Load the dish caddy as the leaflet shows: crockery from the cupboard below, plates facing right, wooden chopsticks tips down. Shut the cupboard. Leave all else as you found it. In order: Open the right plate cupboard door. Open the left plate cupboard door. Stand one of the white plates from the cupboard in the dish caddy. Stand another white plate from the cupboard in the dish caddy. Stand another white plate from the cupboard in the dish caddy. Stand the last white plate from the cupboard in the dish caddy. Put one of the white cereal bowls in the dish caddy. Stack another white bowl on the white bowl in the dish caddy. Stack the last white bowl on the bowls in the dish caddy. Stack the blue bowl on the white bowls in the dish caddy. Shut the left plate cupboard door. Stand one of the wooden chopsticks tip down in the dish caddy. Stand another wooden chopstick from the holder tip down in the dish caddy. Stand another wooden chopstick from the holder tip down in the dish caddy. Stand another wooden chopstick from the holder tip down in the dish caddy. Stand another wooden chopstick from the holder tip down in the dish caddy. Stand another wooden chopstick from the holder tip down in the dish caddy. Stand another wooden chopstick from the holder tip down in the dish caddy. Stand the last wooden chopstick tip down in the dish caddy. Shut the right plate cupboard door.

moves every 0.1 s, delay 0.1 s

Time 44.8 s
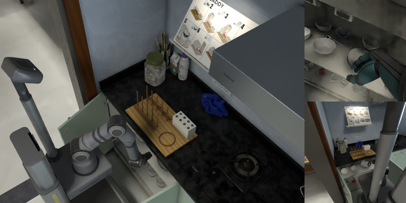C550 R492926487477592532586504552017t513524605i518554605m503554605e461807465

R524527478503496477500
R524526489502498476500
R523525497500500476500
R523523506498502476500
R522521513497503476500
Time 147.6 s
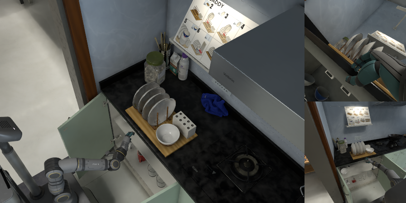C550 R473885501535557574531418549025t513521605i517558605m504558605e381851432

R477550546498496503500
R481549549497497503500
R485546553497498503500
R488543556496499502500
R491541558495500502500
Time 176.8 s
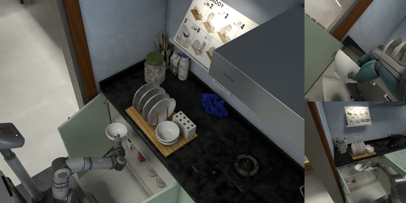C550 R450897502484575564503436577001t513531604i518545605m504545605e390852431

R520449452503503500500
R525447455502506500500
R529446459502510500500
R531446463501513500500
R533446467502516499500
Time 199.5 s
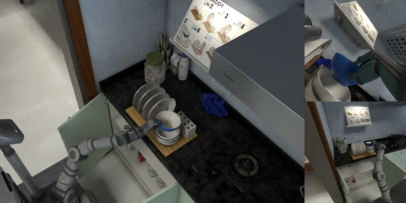C550 R512834485565564540558424528003t513530603i519547604m503545604e404866461

R502529499
R501528499
R500522499
R500513499
R500506499500500501500t503516494i499493498m500495498
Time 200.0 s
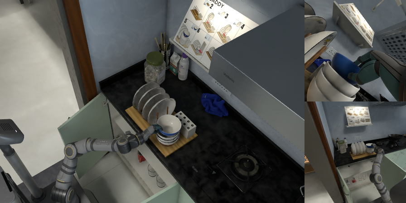C550 R513844485568559543554419523003t513530603i519547604m503545604e397868467

Rt501506498i499498499m500498499
Rt500499500i500501500m500501500
Rt500499500m500501500
Rt500499500i501502500m500502500
Rt500498500i500502500m500502500
Rt500494500i500506500m500508500
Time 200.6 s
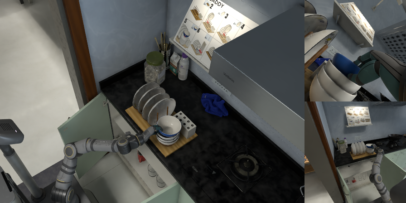C550 R513846485568559543555420523007t512528604i519549604m503547605e397868468

Rt500491501i499508501m500510500
Rt501489501i499506501m500509500
Rt501489501
Rt500488501
Rt500488501
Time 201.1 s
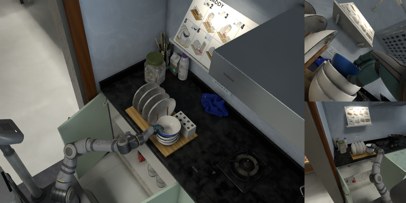C550 R513845485568559543555420523021t513524603i518557605m503558605e397868468

hold
R501501501t500488502
R501500501
R501499500t500488502
R501499500i499501500
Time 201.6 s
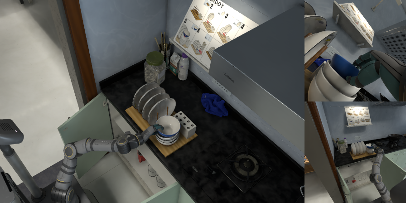C550 R513845485568559543555420523024t513521604i518557605m503558605e397868468

R500498500t499490501
R499497499
hold
R498496498
R491481495t500495501
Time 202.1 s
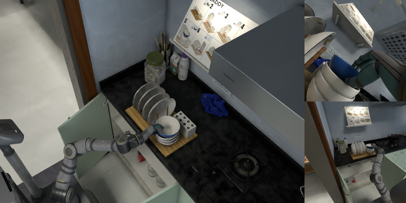C550 R513843485568559543555420523029t513516605i517558605m503558605e397867467

R483465491
R483466491t500499500
R491480494t500506499
R498493498t500508499
Rt500507499
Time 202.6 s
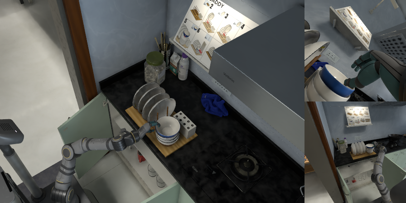C550 R508834482568559543555420523031t512515605i517558605m503558605e395865464

hold
hold
R495488505503499498500i500499500
R491476512507499496500t501506499i500496499m500498500e496500502
R491471528513499493500t500501500i501500500m501500500e494503507
R496475543518500492500t500506499i500496499m500498500e495508513
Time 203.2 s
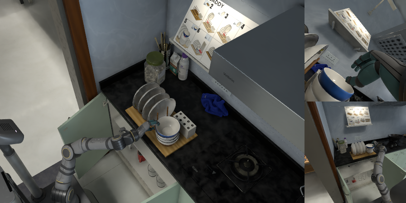C550 R507830484569557546553418521024t513521604i517557605m503558605e395864464

R498480554521500491500t500500501i500499500e495512517
R496482558523501492500t500502500m500499500e495514518
R492483560524501494500t501508498i500495499m500497499e494515518
R487485560525501495500t500503500i500497500m500496500
R481487560525500497500t500502501
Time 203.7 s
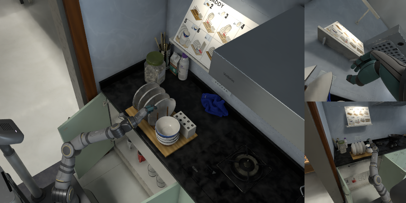C550 R505821502573536557545411499018t513524604i518555605m503556605e393869470

R475490560524498498500t499500501i500499501m500497501
R468495559522496502500t499503501i500497501m500496501
R463500556519493505500t500504500m500495500
R458504551514490509500t500505500i500495500m500494500
R454508548508488512500t500506500i500494500m500494500
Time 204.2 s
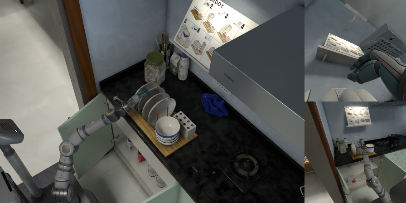C550 R493816530572513569545417468007t513530605i518550606m503549606e388870473

R450511544502487513500t500505500i500494500m500495500
R446512540498487513500t500503499i500496499m500498499
R443515536495487512500t501510496i500493497m500496498
R442517533492489512500t502517493i499488495m501494497
R442521529489491512500t502517493i499488495m501494497
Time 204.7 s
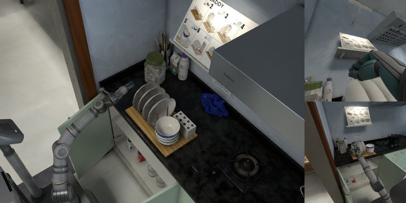C550 R474820548558518579562427472000t513535605i518544606m503543605e380862465

R442524525487493512500t501508498i499494498m500498500
R442528521485494512500t501501500i499498499m500500501
R442531517483495513500t500501499
R443533514481496513500
R443535511479497512500i500497499m500499499
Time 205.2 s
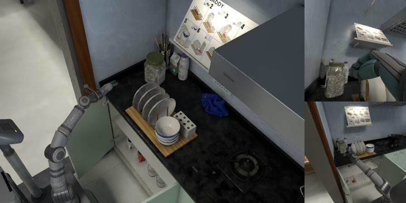C550 R446832560542543580577437493000t512537604i518544605m504542605e376857456

R443535508479497511500
R442536505479497511500
R442534502479498510500
R441534500479498510500
R441533497479499509500
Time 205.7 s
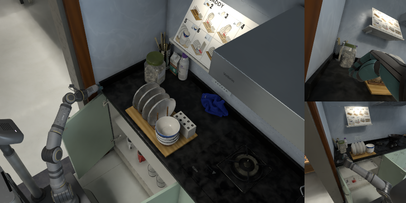C550 R421848563530570564586451513000t512536604i518544605m504541605e372857455

R440531495479500508500
R440530493480501507500
R439530491480502506500
R440530489481502506500
R440530487482503506500
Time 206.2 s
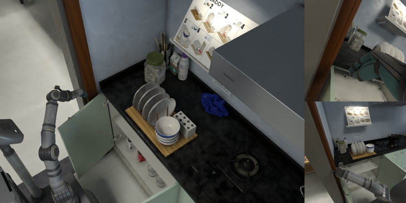C550 R395862560522589540591466526000t512536604i518544605m504541605e366860460

R441531486483503506500
R442533485483503505500
R446536484483502505500
R451539484484502505500
R466546486487502505500
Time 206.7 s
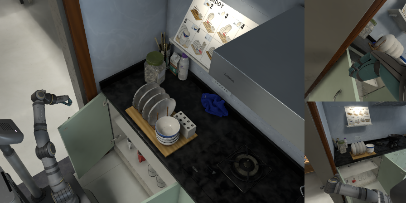C550 R370876554516597516594480529000t512536604i518544605m504541605e358867467

R483551487
R504544484496500501500
R519531480499499498500
R530516476501498496500
R538508474502497494500
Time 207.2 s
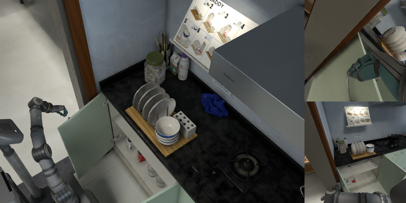C550 R363894547513599504594486530000t512536604i518544605m504541605e356863460

R546503475503496492500
R554502476504495489500
R560501480505494487500
R563501484505494486500
R563502490505494486500
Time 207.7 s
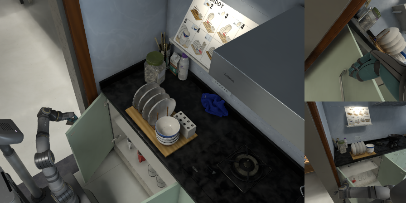C550 R383896537525596510590473535000t512536604i518543605m504541605e367853444

R563504494506494486500
R562508499507493486500
R560511503507493486500
R557513508507493487500
R554513511507494487500
